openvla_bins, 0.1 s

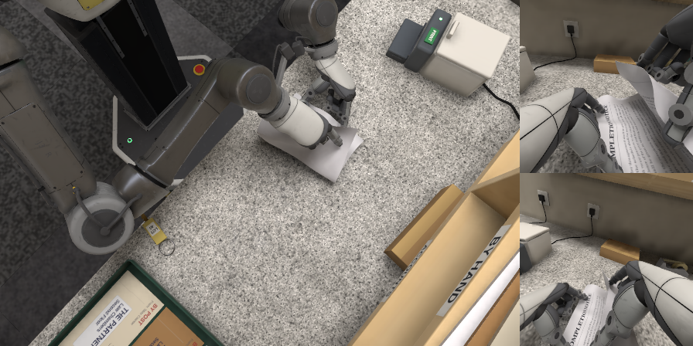R 118 -103 897, 25 -6 97, 74 66 -15, 74, tips 9 -11 133, 16 112 134, 7 47 80, -11 43 71. L 144 -126 991, -30 70 65, -89 -44 7, 69, tips 9 8 133, 17 -108 136, 7 -47 78, -11 -43 70. Camera 953, -1 -23 -97

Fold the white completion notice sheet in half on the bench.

127 129 123 128 129 128 182 128 128 128 128 128 128 128 128 128 128 128 128 128 128 128 128 128 128 163 128 128 128 128 128 128 128 128 128 128 128 128
